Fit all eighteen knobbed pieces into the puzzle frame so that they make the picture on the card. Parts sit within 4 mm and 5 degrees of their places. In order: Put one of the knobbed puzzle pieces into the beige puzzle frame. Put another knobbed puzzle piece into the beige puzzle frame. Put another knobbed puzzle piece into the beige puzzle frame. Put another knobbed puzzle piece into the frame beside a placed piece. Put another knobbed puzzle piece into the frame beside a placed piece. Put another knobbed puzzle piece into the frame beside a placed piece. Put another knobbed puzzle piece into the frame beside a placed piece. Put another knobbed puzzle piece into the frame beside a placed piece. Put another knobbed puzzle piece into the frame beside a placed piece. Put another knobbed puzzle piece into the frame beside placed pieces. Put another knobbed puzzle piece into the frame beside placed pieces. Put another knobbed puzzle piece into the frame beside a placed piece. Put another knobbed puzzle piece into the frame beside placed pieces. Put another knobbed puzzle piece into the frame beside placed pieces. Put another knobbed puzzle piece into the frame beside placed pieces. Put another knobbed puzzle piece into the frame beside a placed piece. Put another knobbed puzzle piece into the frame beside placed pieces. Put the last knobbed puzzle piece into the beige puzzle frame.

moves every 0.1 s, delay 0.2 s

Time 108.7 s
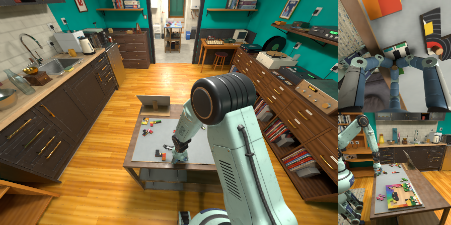C545 R516681323500600501576499565009t500487633i511506633m489506634e529535298

R516471510500507500500t500512492i485491487m515491487
R531470519500514500500i486492488
R542476526500519500500t500510493
R547483530500522500500
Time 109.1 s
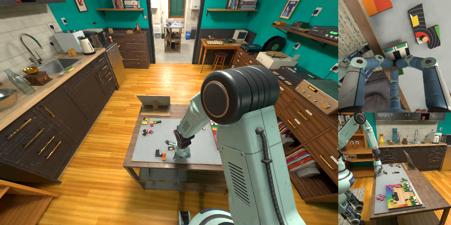C545 R523669327500600501582499557007t500488632i510505632m490505632e537527292

R549488532499523500500m514492488
R550491532499523499500
R551494532500523499500
R552495532501523499500
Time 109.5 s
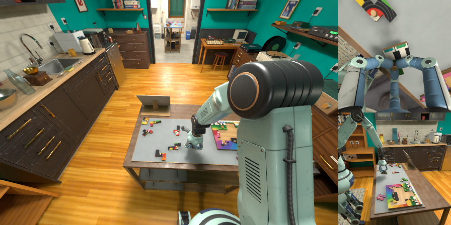C545 R545663340500600500596500527007t500488632i510505632m490506632e549527293

R551497532500523499500
R551498532500523499500
R552499533500523499500
R551499533500523499500
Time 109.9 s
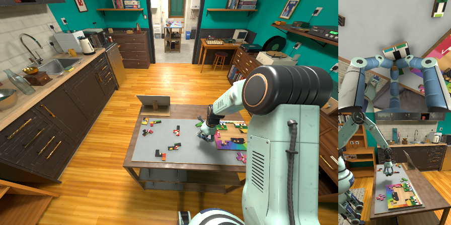C545 R568662354500600500600500492007t500488632i510505632m490506632e561532298

R551500532501523499500
R552502532501524499500
R551504532501523500500
R551505533500523500500
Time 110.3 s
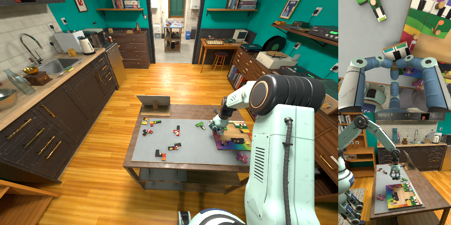C545 R591662368500600500590500457007t500488632i510505632m490506632e572542304

R550506532500522499500
R549509531501522499500
R541514526501519499500
R533518521501515499500
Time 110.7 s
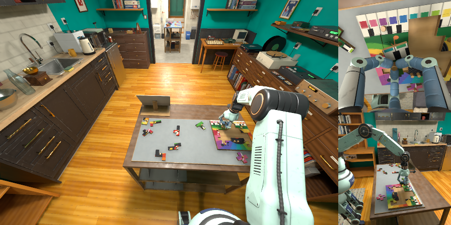C545 R613664381499600499571500429007t500488632i510505632m490506632e584559311

R518520512501508499500
R506520504
R499513501
hold
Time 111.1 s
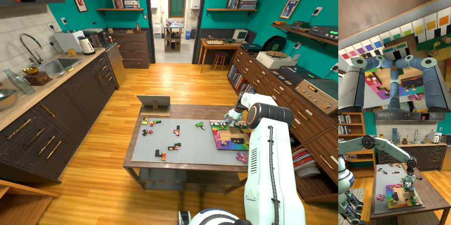C545 R622672386500600500560500420007t500488632i510505632m490506632e589573314

hold
hold
R500501500
R500504500500500501500
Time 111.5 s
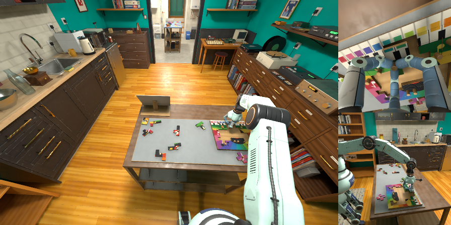C545 R622674386500600500560500420007t500488632i510505632m490506632e589574314

R500506500
R500506500500499501500
R499505500
R500505500
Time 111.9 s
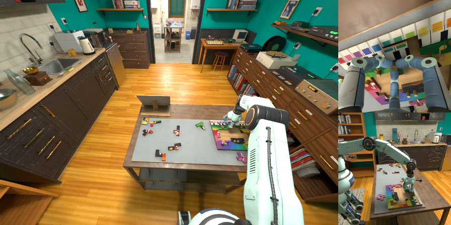C545 R622676386499600500561501421007t500488632i510505632m490506632e589576315

R500505501
R499505501
R498505501
R499504500
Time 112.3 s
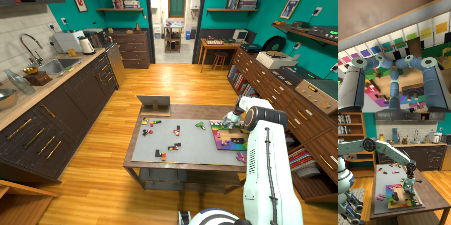C545 R622678387499600500561501421007t500488632i510505632m490506632e589577315

R500503500
hold
hold
Ri487491489m514493489
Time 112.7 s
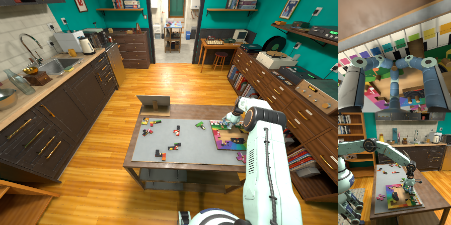C545 R621679387499600500561501421007t500488632i510505631m490506632e589578315

Rt500505497i494496495m507496495
Rt500499500i499500500m500500501
Rt500497500i502501500m498501500
Rt500495500i504502500m496502500
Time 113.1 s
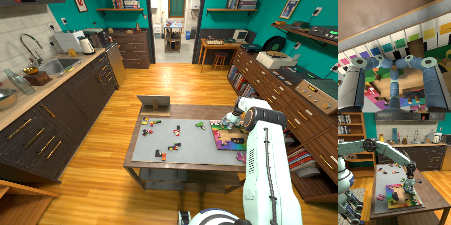C545 R621679387499600500561501421007t500488632i510505632m490506632e589578315

Rt500492500i507504500m493504499
Ri507504500m493504500
Rt500497501i505503501m495503501
hold
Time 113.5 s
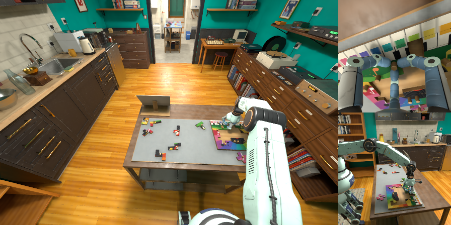C545 R621679387499600500561501421021t500480632i516509632m484509632e589578315

R500492500
R499480500
R484476501
R461479501
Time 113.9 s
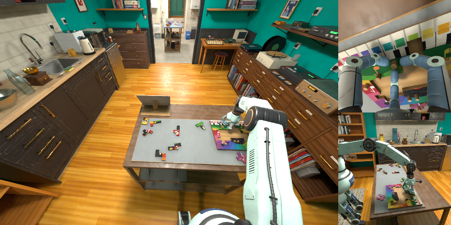C545 R621675387499600500561501421025t500480633i518510632m482510633e589575315

R445485502499499500500
R439492502
R438498503
R438502503500500499500
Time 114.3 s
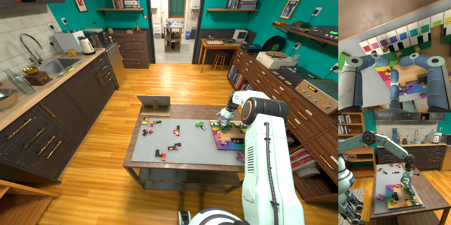C545 R601669388499600500562501421025t500480633i518510633m482510633e578564315

R442505502500499499500
R450508502
R464512501
R478515501
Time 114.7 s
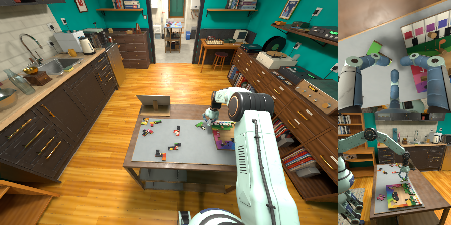C545 R576671389501600500562500422025t500480633i518510633m482510633e565561317

R489513501
hold
hold
hold
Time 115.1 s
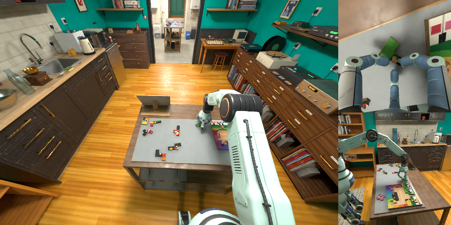C545 R569675390500600500562500422025t500480633i518510633m482510633e561563318

R500501499t500502500i499500500m501499500
R500508499t500506500i496498500m504498500
R500514499501500500500
R500514500t500505500i496498500m505498500
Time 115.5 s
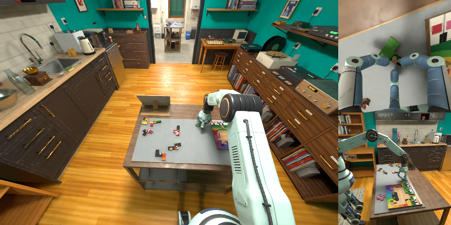C545 R569677390500600500562500422022t500482633i517510633m483510633e562564318

R500509500t500504500i496497500m505497500
Rt500504500i496498500
Rt500504500i496497500m504497500
Rt500500499i498499500m505497500
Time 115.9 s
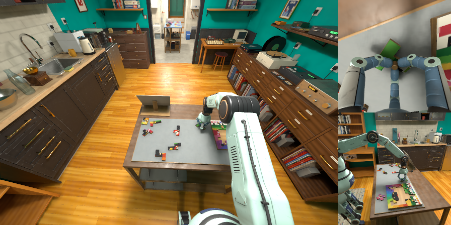C545 R569681390500600501562500422011t500488633i512507633m488507633e562566319

R500498500t500502498i496498497m504498497
R501488500t500507494i490495492m509495492
R503477500500497500500t500512492i485492487m514492487
R513472499500485500500t500511492m514492487
R525474498500472500500i485492488m514492488
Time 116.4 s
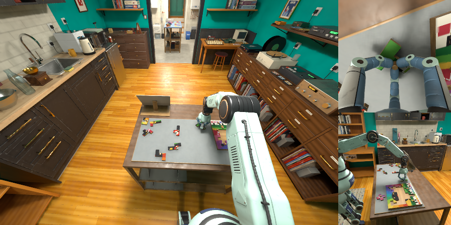C545 R569677390500600501563501422007t500489632i511506632m490505632e562563318

R532481499500465500500t500510493
R534487499499463500500
R534492499499461500500
R533495499500462500500
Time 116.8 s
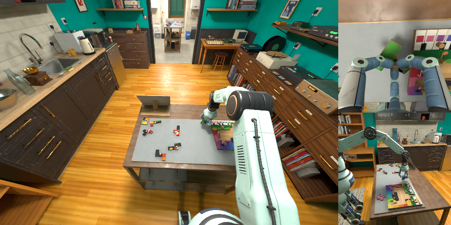C545 R580667389500600501589501455007t500490632i511506632m490505632e568559315

R534496498500462500500
R535496498500461500500
R534497499500461500500
R534498500500461500500
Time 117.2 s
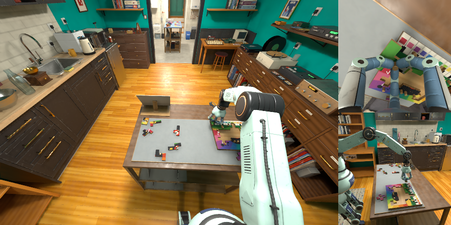C545 R595665388500600500599500511007t500490632i511506632m490505632e576560314

R534500499500461500500
R534501498500462500500
R534501498500462499500
R534502499500462499500
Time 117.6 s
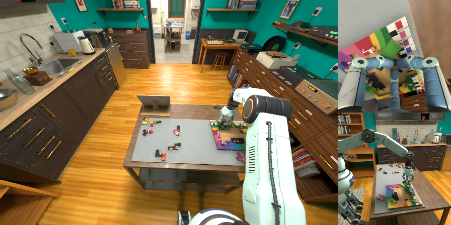C545 R610664387499600500577501564007t500490632i511506632m490505632e583565314

R534503499500462500500
R533506499500463500500
R530509499500466500500i486491488
R524512499500472500500
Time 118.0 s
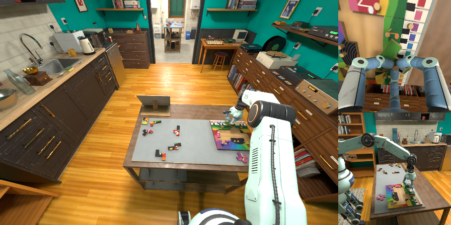C545 R625665386500600500530500595007t500490632i511506632m490505632e591572313

R514516500500483500500
R505519500
R501513500
R500504500501500499500
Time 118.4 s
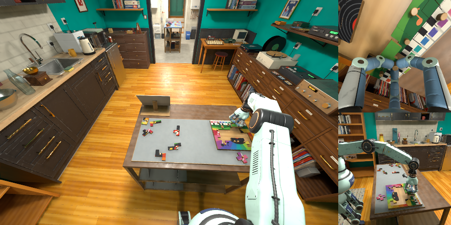C545 R633671386499600499496501600007t500490632i511506632m490505632e595582313

R500500500
hold
hold
hold
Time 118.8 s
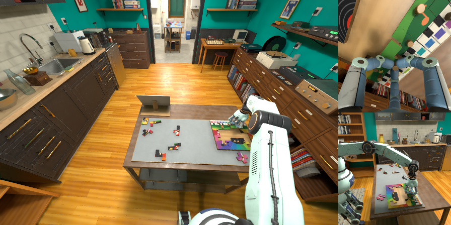C545 R634674386500600500496500600007t500490632i511506632m490505632e595581313

R500502500500499500500
R500505499500498499500
R499506499500498499500
R499505500501498499500
R500505500
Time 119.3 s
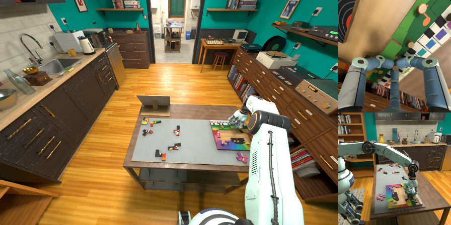C545 R634675386501600500494500600007t500490632i511506632m490505632e595581314

R500506500
R500506500
R500505501
R500504501
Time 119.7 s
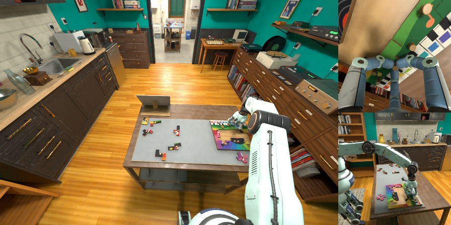C545 R633678386502600501493499600007t500490632i511506632m490505632e594582314

R500504501
hold
hold
R500500500
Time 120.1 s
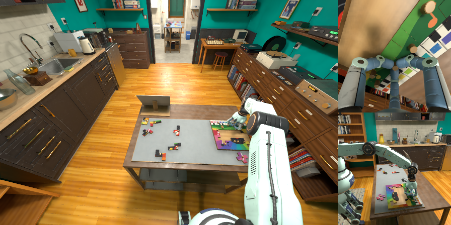C545 R633679386502600501493499600007t500490632i511506632m490505632e595584314

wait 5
Rt500506496i491494493m510495493
Rt500501499i498499499m502499499
Rt500498500i501501500m499501500
Rt500496500i503502500m497502500
Rt500491501i507504500m493504500
Rt500491500i508505500m492505500
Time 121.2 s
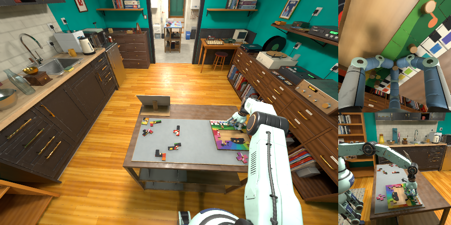C545 R633679386502600501493499600010t500487632i512507632m489506632e595584314

Rt500494500i505503500m494503500
Rt500498500i501501500
R500496500
R500485500
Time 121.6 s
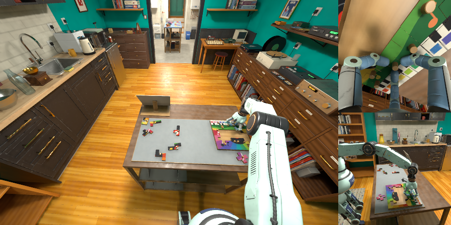C545 R633679386502600501493499600026t500479632i519511632m482510632e595584314

R491477497500501500500
R472479489500504500500
R454486481499506500500m501500500
R446490478499507500500
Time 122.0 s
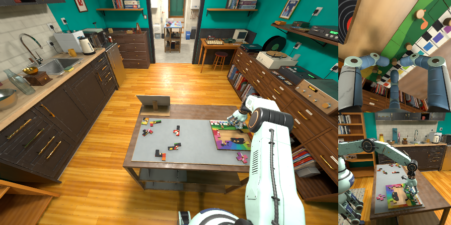C545 R628672384502600501496499600026t500479632i518510632m482510632e591572313

R444493477499508501500
R443495476499509501500
R444497477499508500500
R443497477500508500500
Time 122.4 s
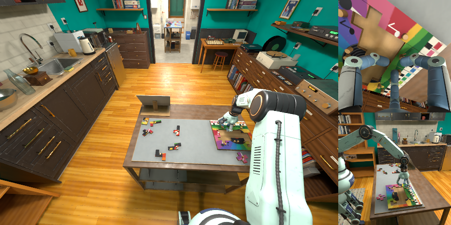C545 R604669375502600501508499600025t500479632i518510632m482510632e579552309

R443498477500508501500
R445499478499508501500
R444499478499508501500
R444499478499508501500
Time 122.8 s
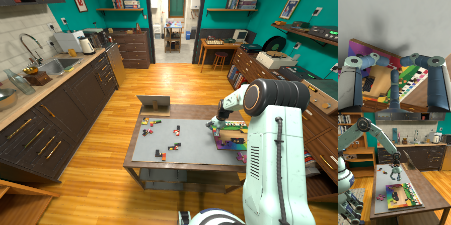C545 R579668365502600501520499598025t500479632i518510632m483510632e566542306

R445500477499508501500
R444500477499508501500
R444500478500508501500
R443501477500509501500
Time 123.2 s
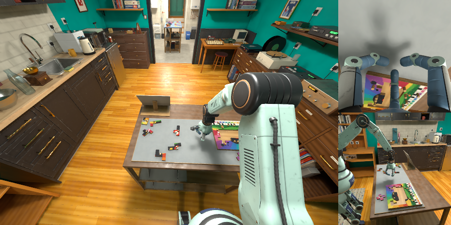C545 R554667356502600500531500595025t500479632i518510632m483510632e553536302

R445502478500508501500
R445502478499508501500
R445503478499508501500
R444503478500508501500
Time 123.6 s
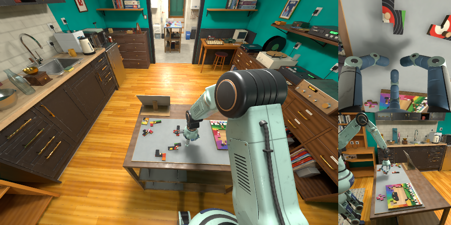C545 R529668346501600500543500590025t500479632i518510632m483510632e540533299

R444504478500508501500
R445505478500508501500
R448507480500508501500
R454508482500507501500
